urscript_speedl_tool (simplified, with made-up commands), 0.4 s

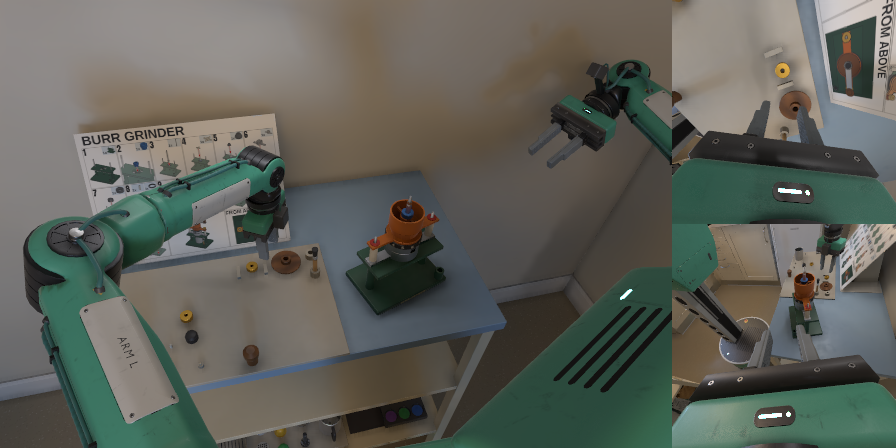R 416 538 728, -75 48 -46, -52 -1 85, 36. L -124 747 667, 0 100 0, 28 0 96, 41. Base. Camera 841, 2 71 70, 100 -3 0

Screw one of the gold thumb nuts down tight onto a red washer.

right: speedl(in_tool([0.001, 0.001, 0.001, 0.00, 0.00, 0.00]), a=5)
right: rq_move(172)
left: speedl(in_tool([0.093, -0.025, 0.069, 0.00, 0.01, -0.27]), a=5)
left: rq_move(160)
set_base([0.000, 0.000, 0.000])
